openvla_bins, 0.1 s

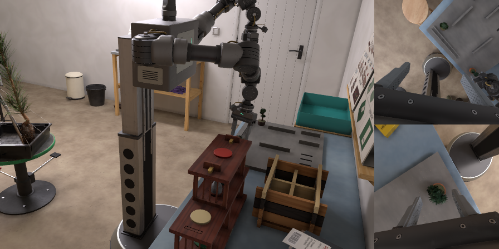R 249 51 1462, -18 95 24, -75 -30 60, 64. L 327 -372 1646, -4 92 40, 17 40 -90, 110. Base. Camera 732, 4 -91 -40

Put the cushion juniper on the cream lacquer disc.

128 135 131 128 128 127 149 128 128 128 128 128 128 255 128 128 128
